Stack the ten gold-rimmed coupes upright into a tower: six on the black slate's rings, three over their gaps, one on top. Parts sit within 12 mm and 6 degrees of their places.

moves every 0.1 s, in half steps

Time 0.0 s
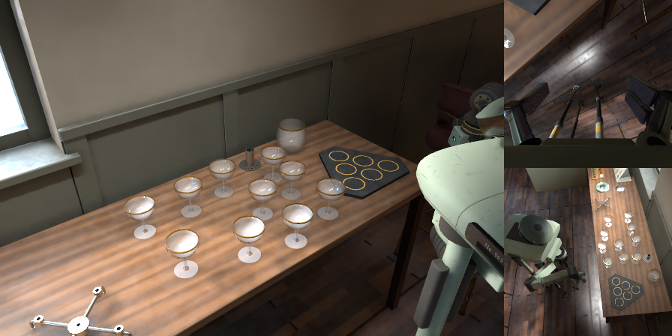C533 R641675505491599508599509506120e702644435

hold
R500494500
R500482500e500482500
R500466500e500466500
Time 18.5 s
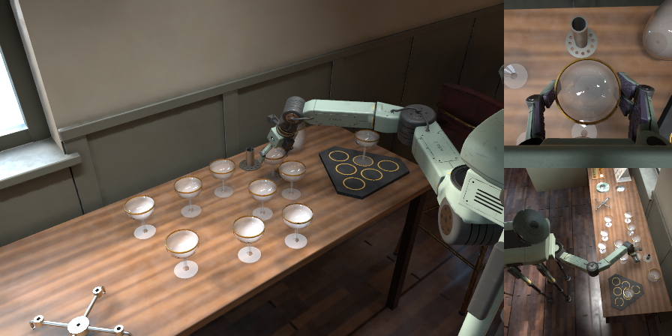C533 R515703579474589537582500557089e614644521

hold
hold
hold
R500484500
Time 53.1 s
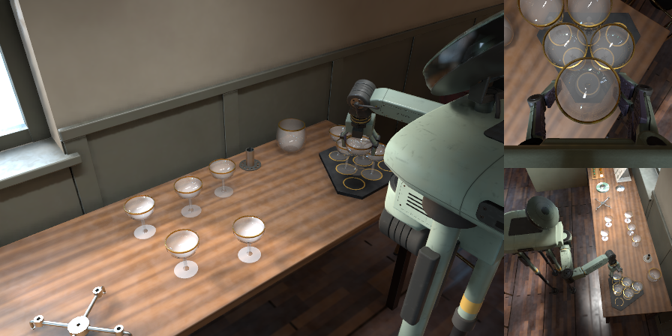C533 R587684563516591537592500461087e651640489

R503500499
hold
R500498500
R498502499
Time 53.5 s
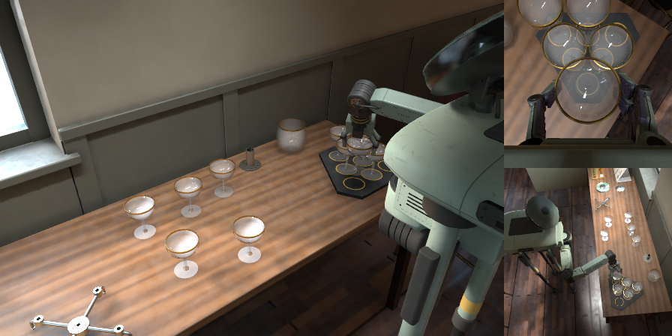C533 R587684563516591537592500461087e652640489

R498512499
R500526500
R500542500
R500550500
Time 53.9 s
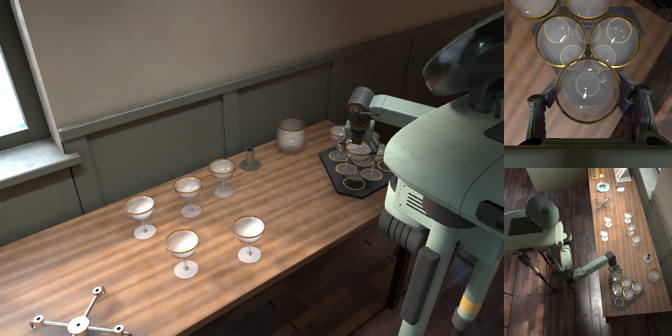C533 R587691563516591537592500461087e652643489

R500546500
R500538500
R500526500
R498514499
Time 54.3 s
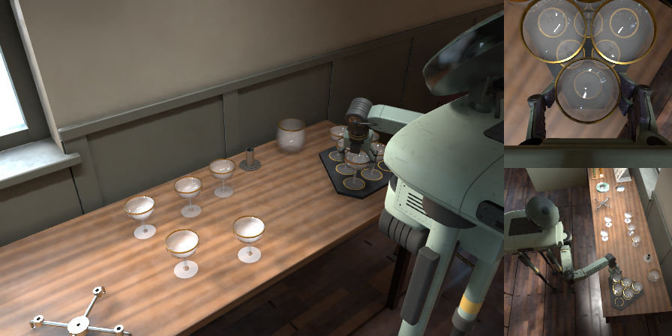C533 R587699563516591537592500461087e652647489

hold
R500502500
hold
hold
R500502500500500500515
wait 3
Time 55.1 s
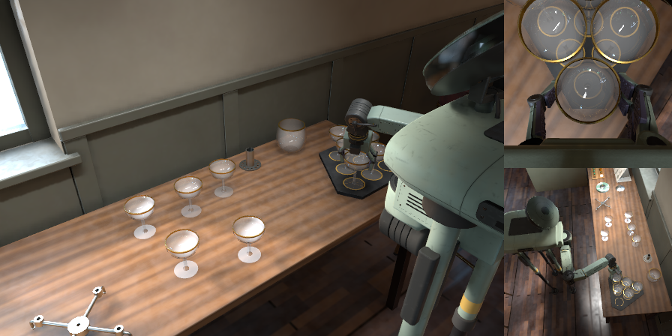C533 R587699563516591537592500461087e652647490

hold
hold
hold
hold
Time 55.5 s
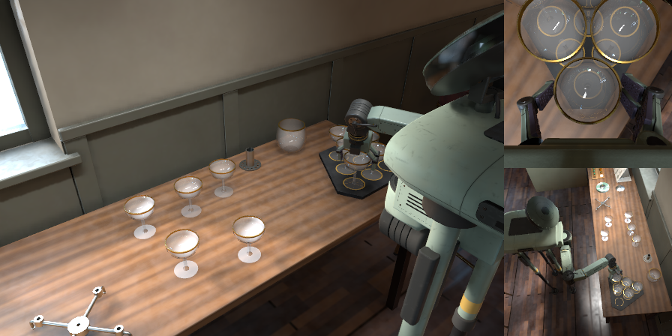C533 R587699563516591537592500461102e652647489

hold
hold
R500484500
R500464500
R498440499500498500500
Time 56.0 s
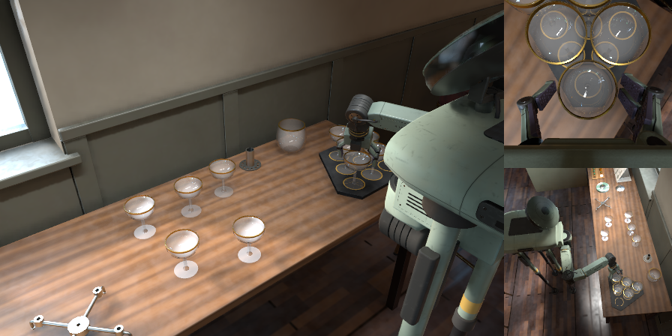C533 R587694562516591537592500461102e652645489

R491426500500496500511
R475428502500492500500
R454436505500486500500
R429452507500478500500
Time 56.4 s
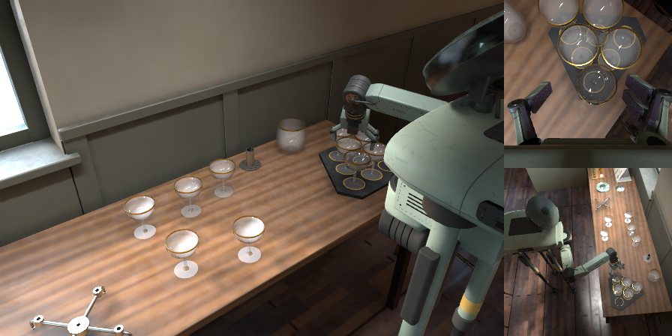C533 R580679563513591539595500469113e649638491

R406466508500472500500
R396478506503470499500
R393482504503468499500
R389488503502466501500
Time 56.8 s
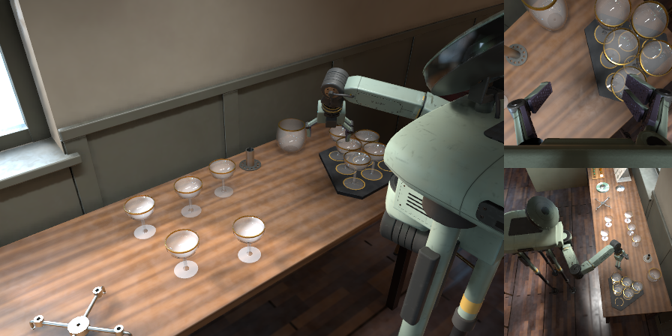C533 R557674564504591541600499492113e637634500

R387494502502466501500
R388498500502466501500
R389498498502468501500
R390500496502468501500
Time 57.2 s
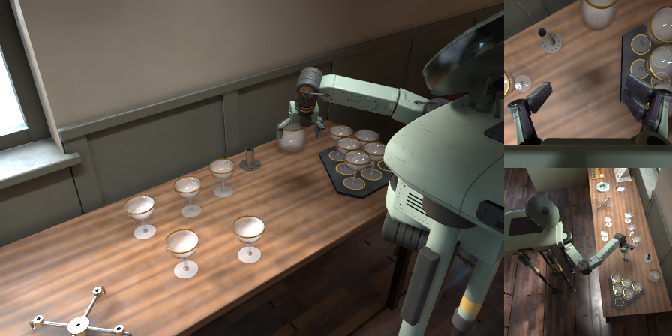C533 R533674564494591542599499516113e623634509

R391502494502470501500e431512530
R390502492501468503500
R390502492501468503500
R390502490502470501500
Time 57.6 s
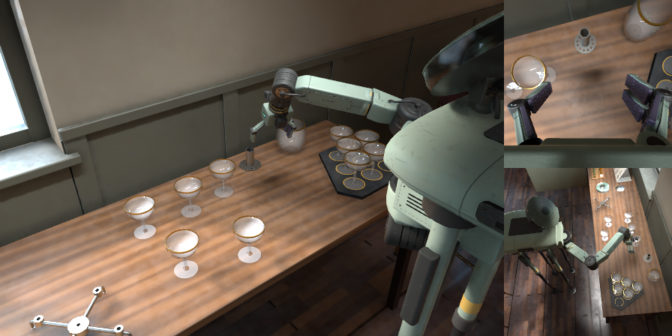C533 R509674562484590539592500539113e607636515

R391508488502472501500
R392516486503472503500
R397526486503472503500
R403538487502474501500
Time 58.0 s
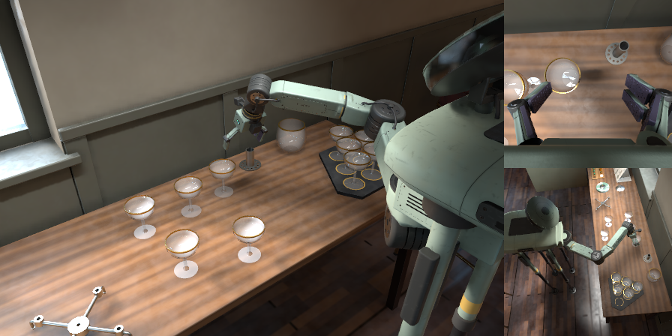C533 R486678559475590536582500557113e590638518

R417544489502478501500
R432544491501482503500
R449536492501488503500
R465526495501492503500
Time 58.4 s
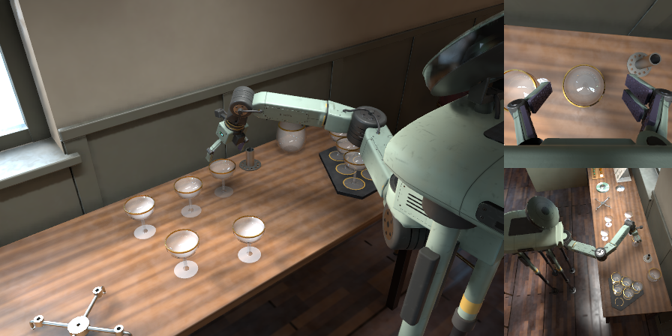C533 R472687557471590533574500567113e578643518

R479514497502494501500
R492508499
hold
hold
hold
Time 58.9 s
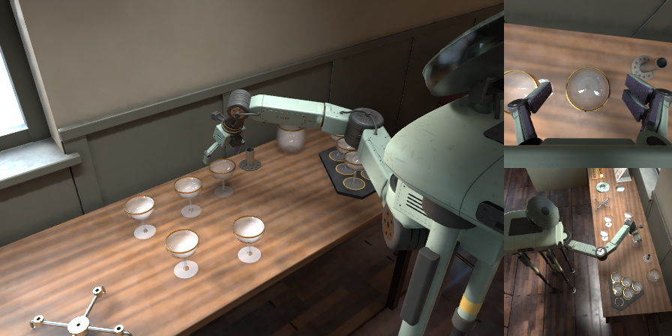C533 R470688557470590533573499568113e576645518

hold
R500510500
R500524500
R502538501
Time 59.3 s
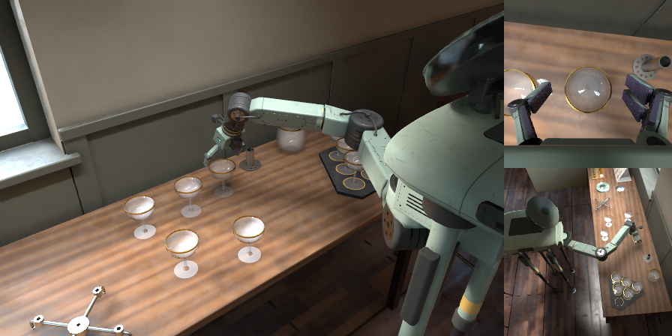C533 R470692557470590533573500568113e576646518

R503546499
R501546498
R500538500499500502491
R500528500
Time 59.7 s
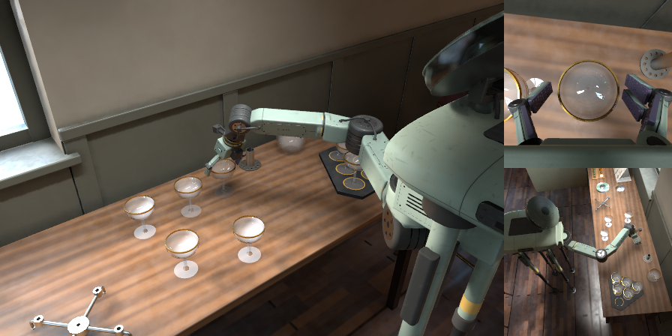C533 R470701557469589533573500568111e577650519

R502518501500500500500
R500508500
hold
R500500500500500500480
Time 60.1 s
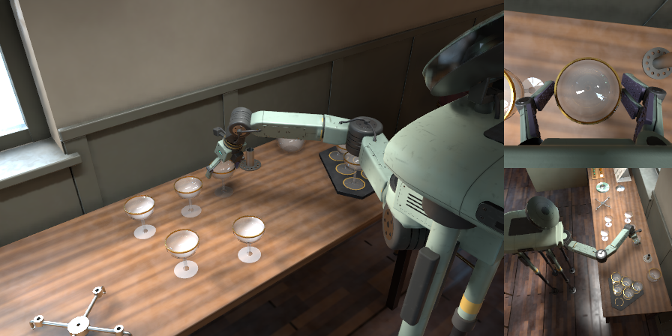C533 R470703557470589533573500568104e578652519

hold
hold
hold
hold
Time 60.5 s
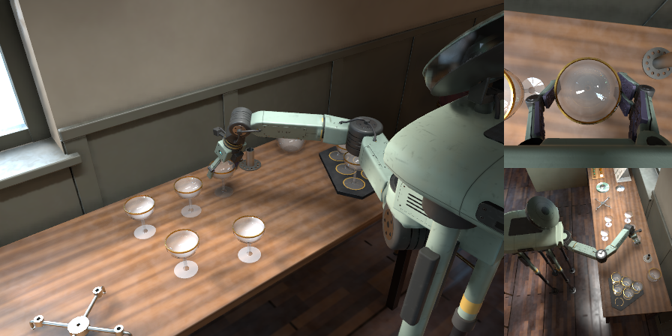C533 R470703557470590533573500568090e578652519

hold
hold
R500500500500500500490
hold
hold
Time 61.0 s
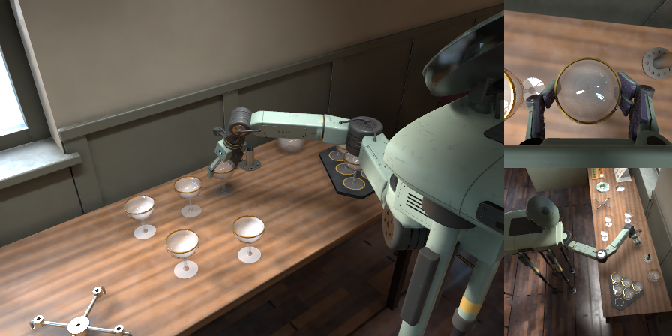C533 R470703557470590533573500568090e578652519

hold
hold
R500484500
R502464501
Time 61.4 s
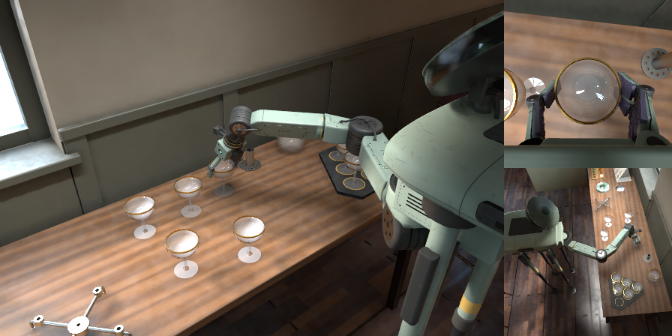C533 R470700557470589533573500568090e578651519

R505438502500502500500
R515422507500506500500
R531414518500512500500
R553416528500520500500
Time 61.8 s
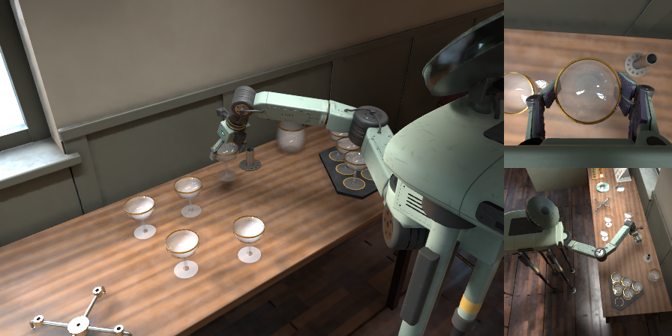C533 R475684560472589535577500563090e579643518

R570424534500526500500
R581432539500530500500
R587444540500530500500
R592456539498532499500e545478494
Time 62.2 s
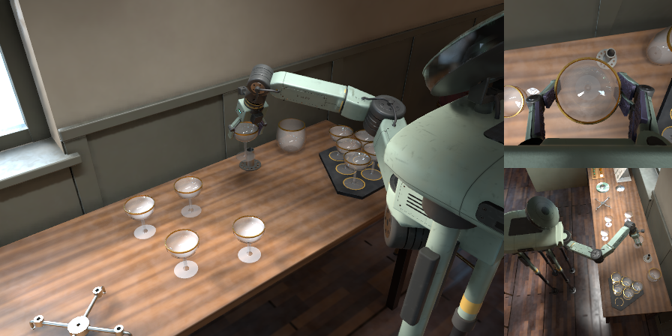C533 R491672567478589539588500548090e589635517

R597468542499536497500e547486493
R600478541501536498500e550486492
R604484538500536500500
R605486534500536500500
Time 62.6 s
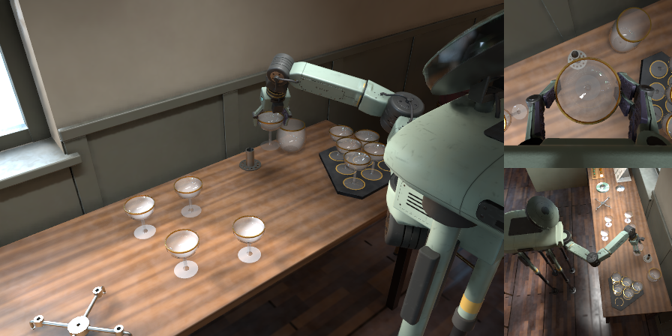C533 R515666576491590544598501520090e600632515

R606488533501538498500
R608488533501538498500
R606486528500538500500
R608486527500538500500
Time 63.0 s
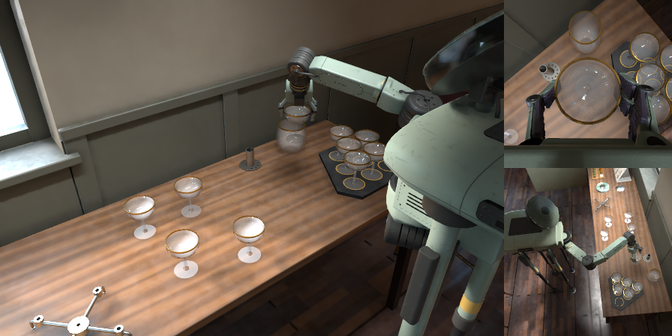C533 R538663583504589545600501491090e611629512

R608488523498538499500
R606490522498538499500
R608490518501538498500
R606492517501538498500
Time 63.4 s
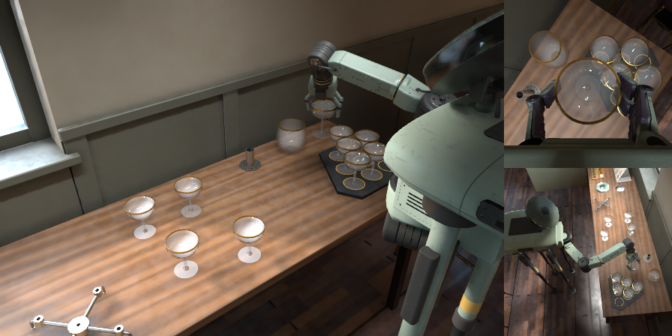C533 R562661587516589542593500463090e620627508

R605496515500538500500
R606498513500538500500
R603500509500538500500
R602498507500538500500
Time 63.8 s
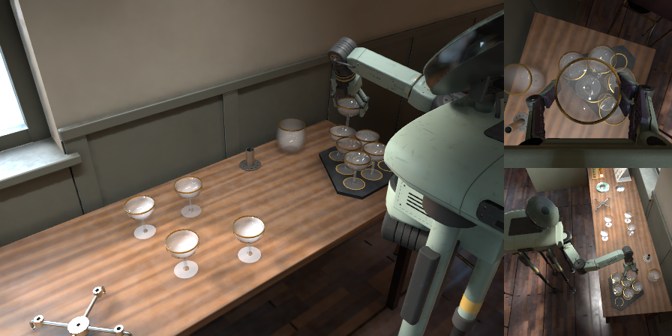C533 R582661590526590536581500441090e627626504

R600498506501538498500
R603500505499540497500
R599502503500538500500
R596502502500536500500
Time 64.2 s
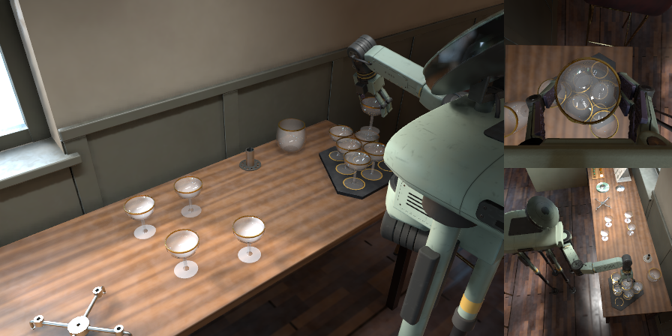C533 R606661591536590526558500419090e631626501

R592506500501536498500
R583508500501534498500e510512498
R568510500500528500500
R553508500500522500500
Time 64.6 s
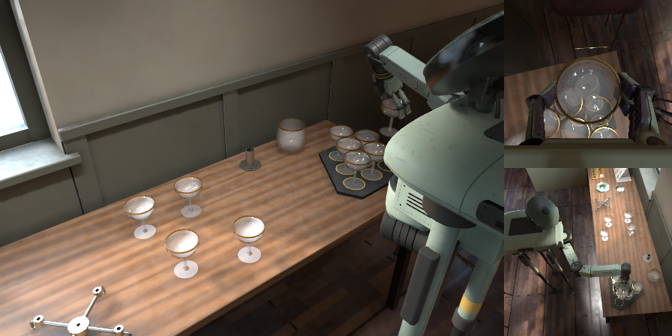C533 R623663591541590517538500407090e634628500

R536506499501514498500
R521502498501508498500
R509500500
hold
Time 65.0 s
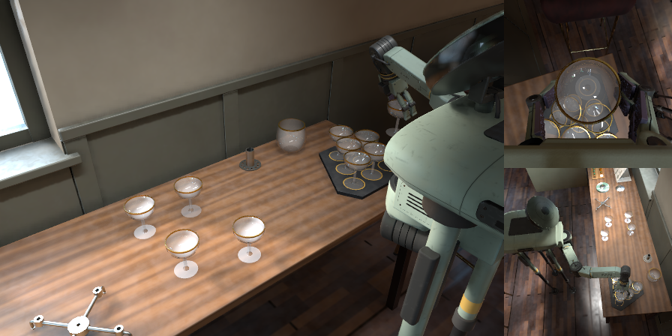C533 R627664591542589515533500405090e634629500

hold
R498512499
R498526499
R500542500
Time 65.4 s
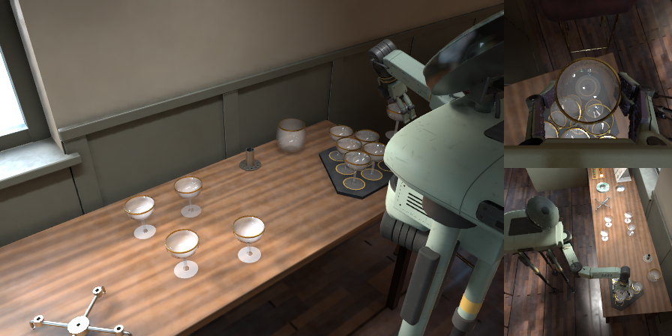C533 R627667591543589515533500405090e635630500

R500552500
R500564500
R500570500499500502500
R500572500
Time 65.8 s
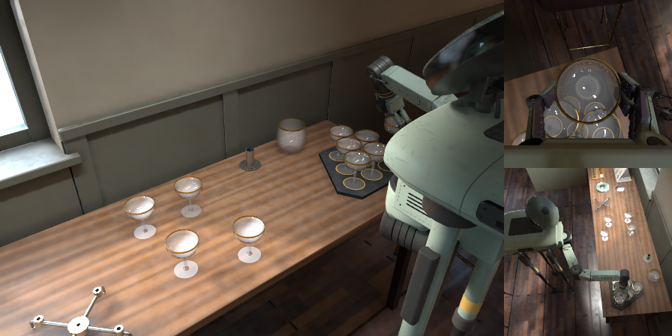C533 R627682591542590515533500405090e638636500

R500570500
R498566499
R498554499
R500542500
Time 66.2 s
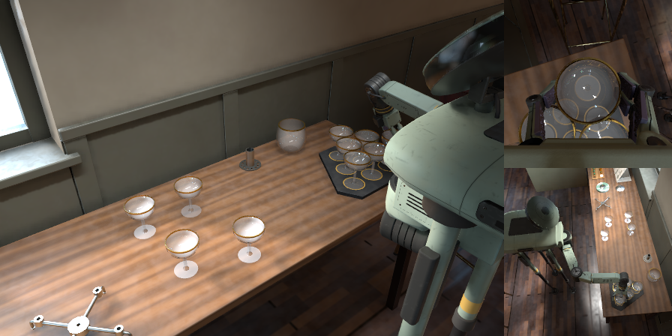C533 R627695591542590515533500405090e640643500

R501532498
R500518500
R500510500
hold
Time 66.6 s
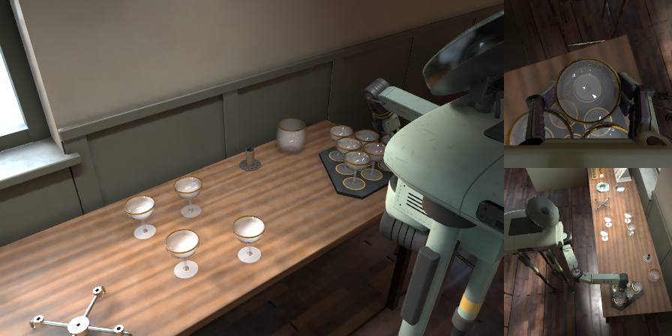C533 R627699591542590515533500405090e640645500

R500502500
hold
hold
R500502500500500500513
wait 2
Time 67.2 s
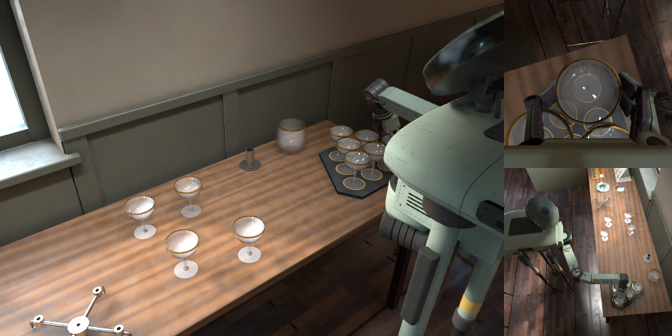C533 R627699591542590514533500405096e640646501

hold
hold
hold
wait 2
R500484500
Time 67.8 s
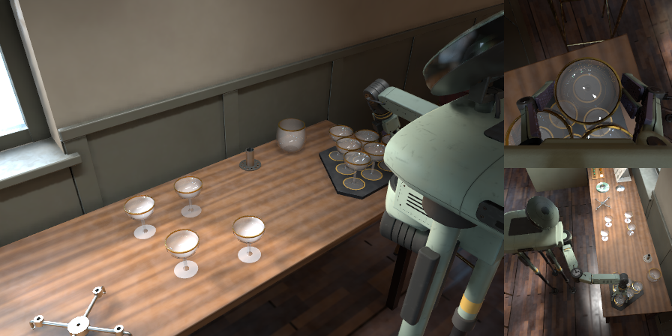C533 R627699591542590514533500405103e640646501

R498464499
R496440498
R492426494500496500511
R481426485500490500500
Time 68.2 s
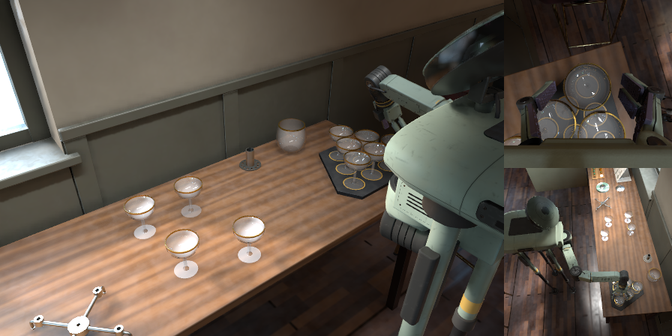C533 R626686590542590516535500406105e640640500

R465436475500484500500
R442450463500476500500
R421466451497468501500
R414478443497464501500
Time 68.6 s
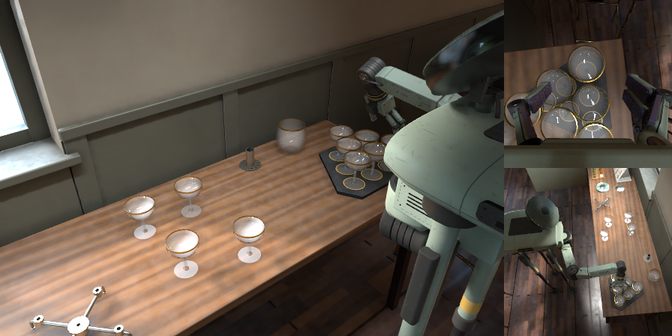C533 R612676581538590523553500415114e642633496

R410484442497462503500e516496485
R411490444497462503500
R409496444497462501500
R411498444497462501500
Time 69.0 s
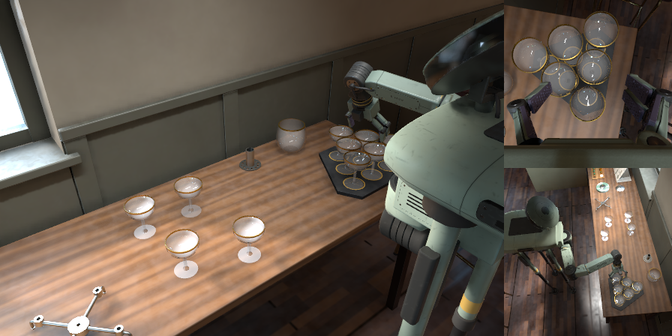C533 R593674569529590532575500433114e645632493

R413500445497462503500
R411502444497462503500
R411502444499462502500
R410502442497462501500
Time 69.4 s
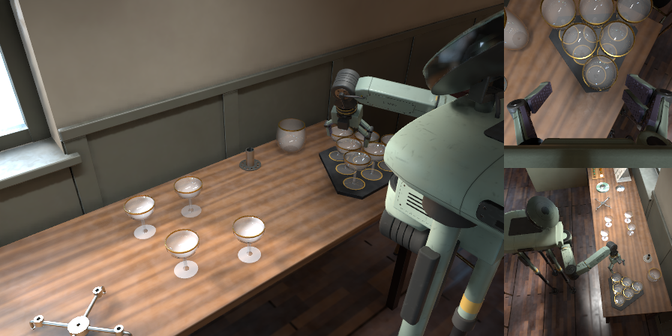C533 R573674556518590539591500458114e644632494

R414502442497462503500
R415500444497462503500
R414500442497462501500e474508523
R416500442497462501500
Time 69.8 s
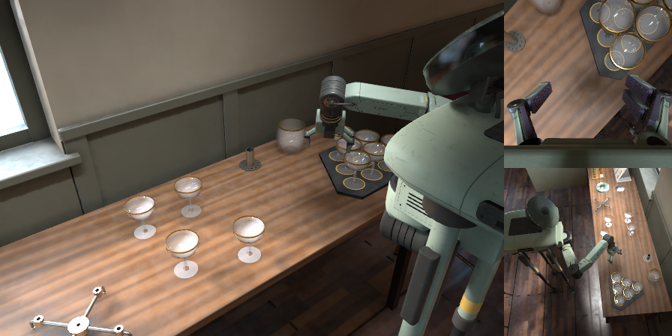C533 R555674544507591541599500485114e639632498

R417502441497462501500
R422500440497462501500
R421500438499462502500
R421500438499462502500
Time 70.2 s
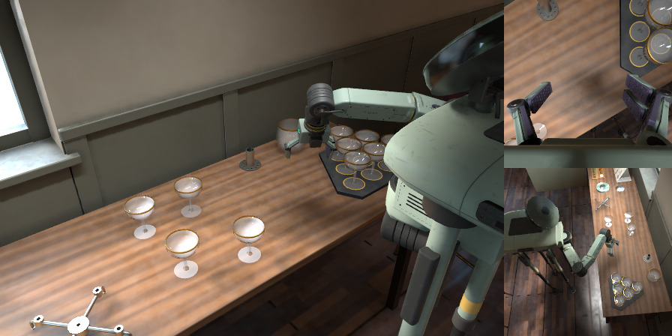C533 R538674530495591540599500513114e632632503

R423500437498462499500
R428500437498462499500
R426500431497462501500
R429502433497462501500
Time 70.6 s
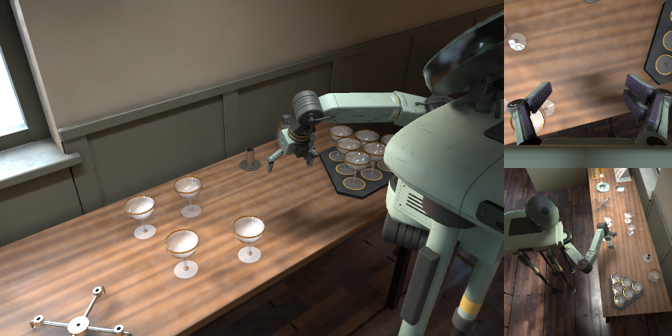C533 R522674516485592536592500540114e621631508

R430502431497462501500
R432504427498462499500e441506524
R435508425498462499500
R438518424497460501500
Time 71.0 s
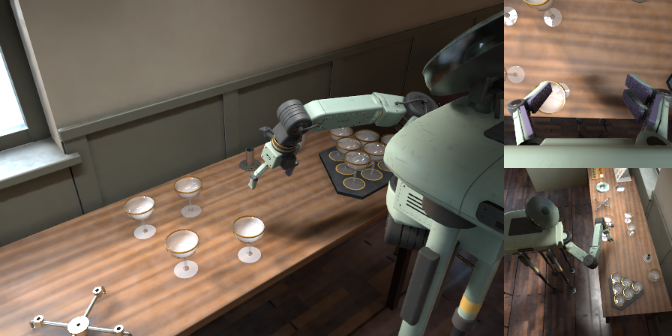C533 R507675500476592530576499565114e608631513

R443526426499462502500
R450536427500464500500
R454544427498466499500
R465542440497474501500
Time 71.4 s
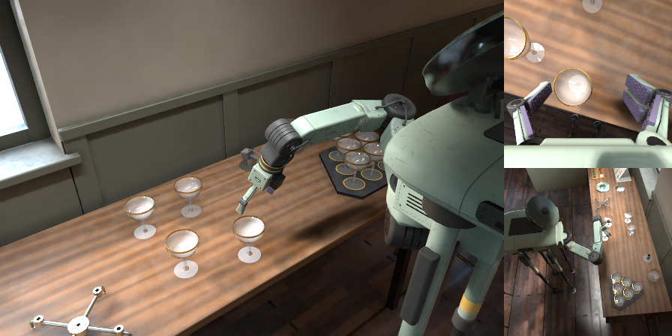C533 R497683485469593522557500582114e595634516

R474536451499478502500
R482526468500486500500
R490516482500492500500
R497506492
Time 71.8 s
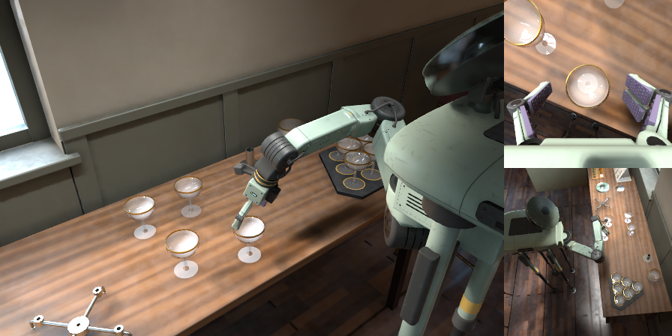C533 R494688478467593519549499587114e589636517

R499502497
hold
hold
R502510501
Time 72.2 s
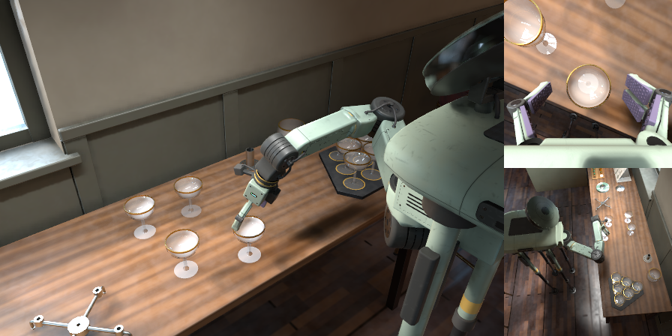C533 R493689478467592519549500587114e588636517

R502524501
R501538503
R499546502
R500546500
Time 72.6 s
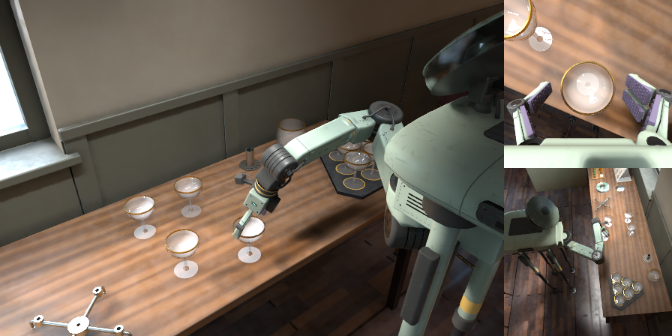C533 R494697478467593519549500587114e588640518

R500538500500498500490
R500528500
R500518500
R501508498
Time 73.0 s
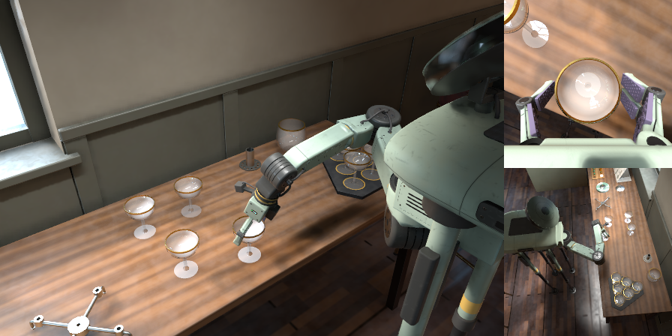C533 R493702478467593519548500588104e588643519

hold
hold
R499498502500500500480
hold
R500500500
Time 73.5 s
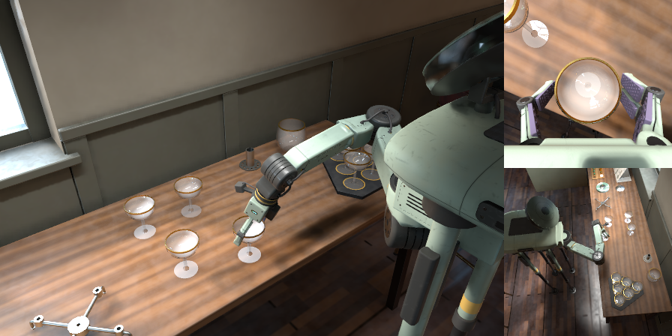C533 R494703478467593519548500588100e588643519

hold
hold
hold
hold
